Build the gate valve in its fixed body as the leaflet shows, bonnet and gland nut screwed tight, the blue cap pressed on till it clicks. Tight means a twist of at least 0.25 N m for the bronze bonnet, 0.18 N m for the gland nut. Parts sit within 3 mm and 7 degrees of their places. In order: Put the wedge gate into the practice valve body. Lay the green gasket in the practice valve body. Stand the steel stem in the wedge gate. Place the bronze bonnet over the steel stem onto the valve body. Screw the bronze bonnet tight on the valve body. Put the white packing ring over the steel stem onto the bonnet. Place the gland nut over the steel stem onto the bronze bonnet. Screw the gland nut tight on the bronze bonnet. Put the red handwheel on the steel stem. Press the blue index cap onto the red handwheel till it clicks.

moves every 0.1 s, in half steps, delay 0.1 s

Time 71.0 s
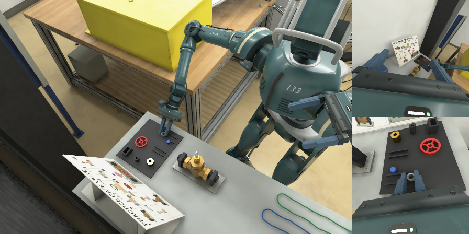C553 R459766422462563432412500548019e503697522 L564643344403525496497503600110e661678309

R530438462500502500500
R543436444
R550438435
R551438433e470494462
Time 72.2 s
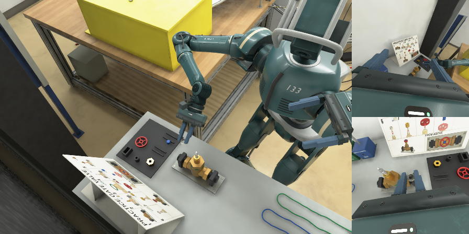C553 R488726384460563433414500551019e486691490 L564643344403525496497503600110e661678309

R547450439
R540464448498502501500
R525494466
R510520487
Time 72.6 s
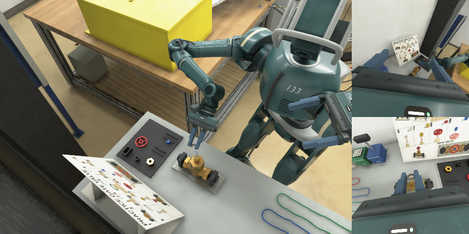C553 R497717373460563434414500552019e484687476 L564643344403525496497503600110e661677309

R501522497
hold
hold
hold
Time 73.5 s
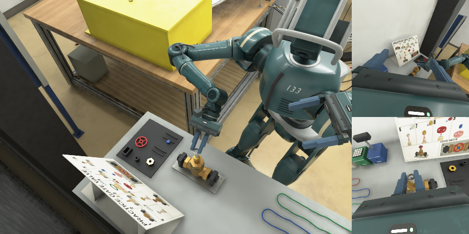C553 R498721371460563433415500552019e484690474 L564643344403525496497503600110e661678309

R500510500
R500512500
R500512500
R500510500
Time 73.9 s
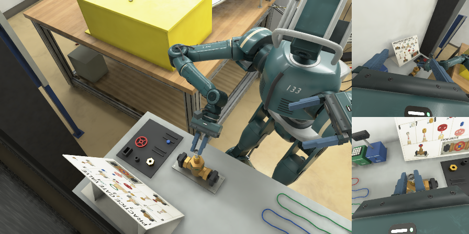C553 R498723371460563433415500552019e484691474 L564643344403525496497503600110e661678309

R500510500
R500512500
R500512500
R500510500
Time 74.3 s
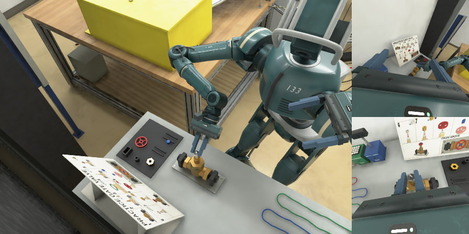C553 R498726371460563433415500552019e484693474 L564643344403525496497503600110e661678309

R500510500
R500510500
R500512500502500499500
R500512500
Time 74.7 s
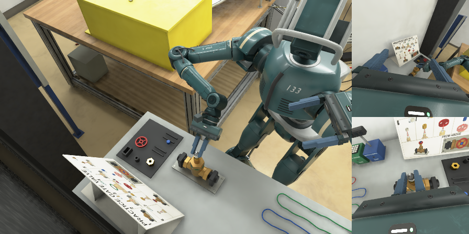C553 R498728371460563434415500552019e485695474 L564643344403525496497503600110e661678309

R500510500
R501510502
R501510502
R500510500
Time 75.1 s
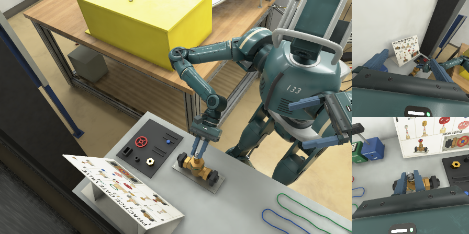C553 R498730372460563434414500552019e485696474 L564643344403525496497503600110e661678309

R500508500
hold
hold
R500502500500500500515
R500502500500500500514
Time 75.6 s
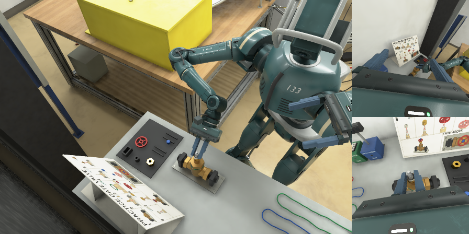C553 R498731371460563434415500552019e485697474 L564643344403525496497503600110e661678309

hold
R500500500
Re499490498
hold
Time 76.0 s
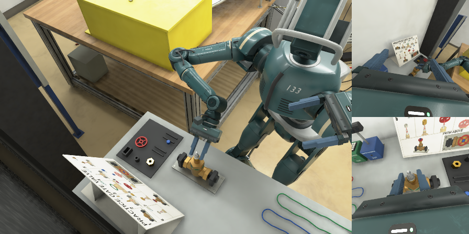C553 R498732372460563434415500552033e485696474 L564643344403525496497503600110e661678309

hold
hold
R511494523511496496500
R519490548520494492513
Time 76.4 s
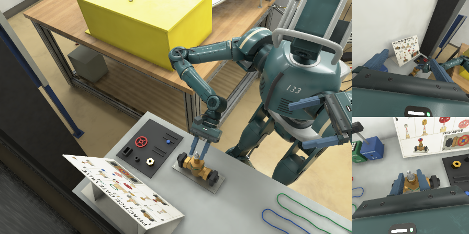C553 R498731371459563434415500552033e485696474 L564643344403525496497503600110e661678309

R505490556526492490500
R482496546529490486500
R448508527531490486500
R421520512529492486500
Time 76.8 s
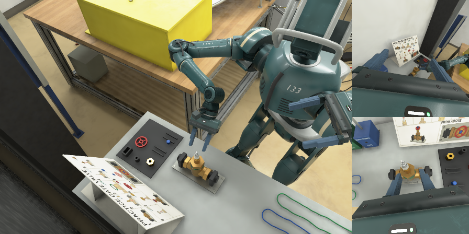C553 R497730382470578446411497546046e485688482 L564643344403525496497503600110e661678309

R414528506529492486500
R418534505529490486500
R418540505532490487500
R416546505532490487500
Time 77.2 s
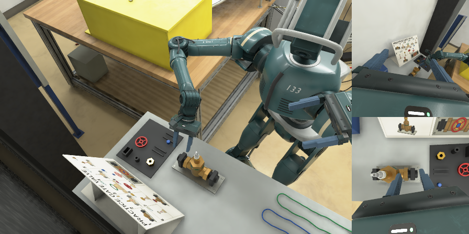C553 R479736384482591463408497539046e484687478 L564643344403525496497503600110e661678309

R414550506532490487500
R412550505532490487500
R416548505532490487500
R423544507532490487500
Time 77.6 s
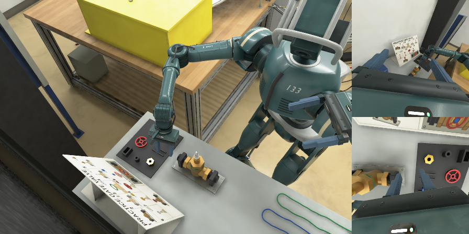C553 R463746385492598482405498532046e484689468 L564643344403525496497503600110e661678309

R433540505525492492500
R448536504517496495500
R467536502508498499500
R486532501
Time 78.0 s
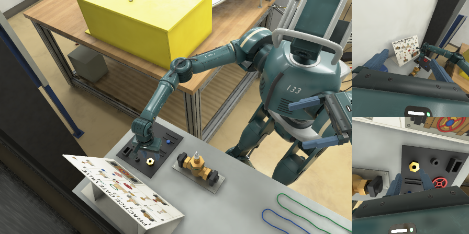C553 R449754385501600500404501527046e488692449 L564643344403525496497503600110e661677309

R494520500
hold
hold
R500500500
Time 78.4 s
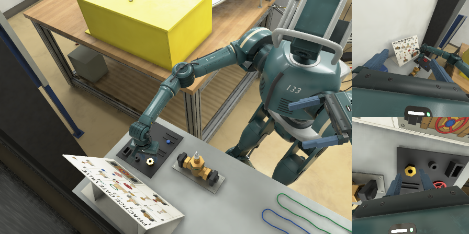C553 R447759386501600500403500526046e489694447 L564643344403525496497503600110e661678309

R500502500
R500514500
R500526500
R501530502
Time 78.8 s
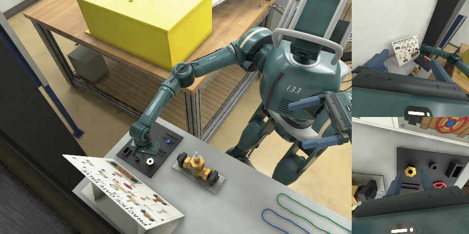C553 R447761386500600500404500526046e489695446 L564643344403525496497503600110e661678309

R501528502
hold
R500504500
hold
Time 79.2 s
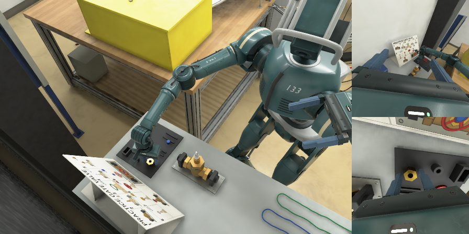C553 R448765386500600501404500526046e490697446 L564643344403525496497503600110e661678309

R500500500500500500474
hold
hold
hold
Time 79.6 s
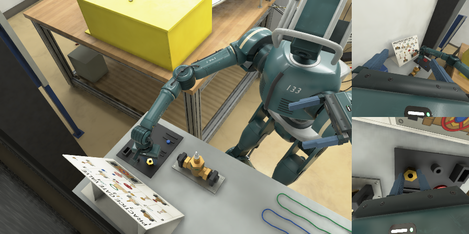C553 R447765386500600501404500526030e490697446 L564643344403525496497503600110e661678309

hold
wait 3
R508474499500492500500
R516448496500480500500
R524442495500468500500
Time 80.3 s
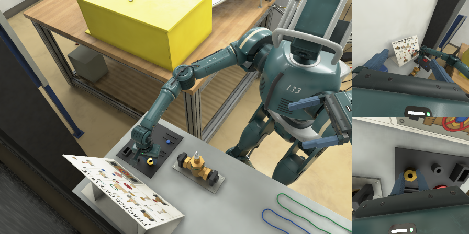C553 R448764386500600501403500524030e489696447 L564643344403525496497503600110e661678309

R529452493502458499500
R535454490502450499500
R539450489500448500500
R543446489500446500500
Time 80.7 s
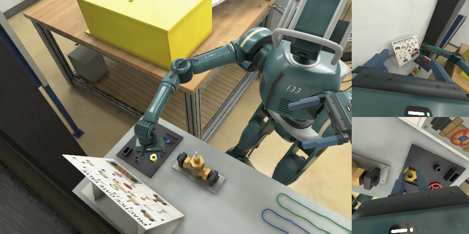C553 R455751384500600501401500490030e487689451 L564643344403525496497503600110e661678309

R545442489500446500500
R547442488499446498500
R549440489501446497500
R549440489502446499500
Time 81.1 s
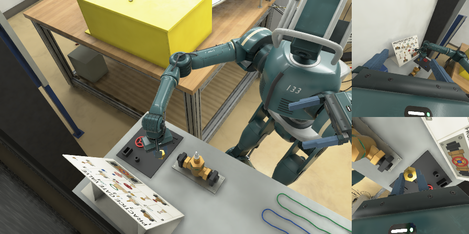C553 R465739381500600500413500451030e487683453 L564643344403525496497503600110e661678309

R549440487500446500500
R546444486500448500500
R547448488500448500500
R545452489500446500500
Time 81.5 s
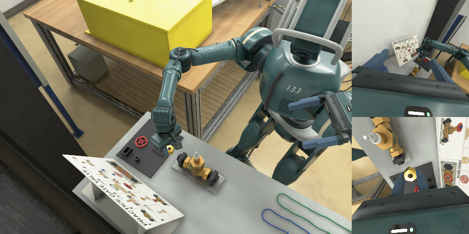C553 R475726379499600500438500421030e487677452 L564643344403525496497503600110e661678309

R545456489502446499500
R554460485501448497500
R564464483499450498500e509474484
R566474482500450500500e509480484
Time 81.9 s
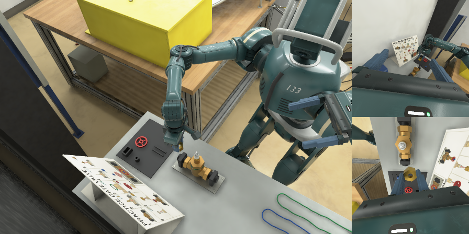C553 R486717376500600500474500404030e489672449 L564643344403525496497503600110e661678309

R562490484500452500500
R547514488500466500500
R529530493500484500500
R514536497
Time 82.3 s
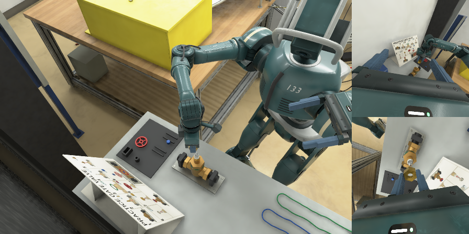C553 R497716373499600500502500400030e490672447 L564643344403525496497503600110e661678309

R504532500499498498500
R500520500
R498508501500500500500
R500500500
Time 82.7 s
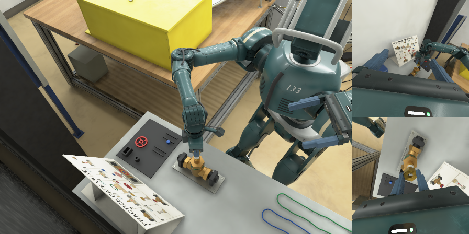C553 R499722373500600500504500400030e489675447 L564643344403525496497503600110e661678309

hold
R500500500
R500504500
R500506500
